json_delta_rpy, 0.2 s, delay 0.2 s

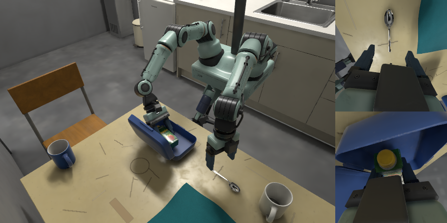R 532 90 41, 8 63 -77, -99 13 0, 49. L 517 347 95, 4 8 -100, 95 -30 2, 82. Camera 967 557 739, -52 -54 -66, -70 72 -3

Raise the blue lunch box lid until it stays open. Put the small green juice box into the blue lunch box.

{"right": {"position": {"x": 0.0, "y": -0.1, "z": -0.8}, "grip": 0.48}, "left": {"position": {"x": 0.3, "y": 0.3, "z": -1.7}, "rotation": {"roll": -0.2, "pitch": 0.1, "yaw": 0.4}}}
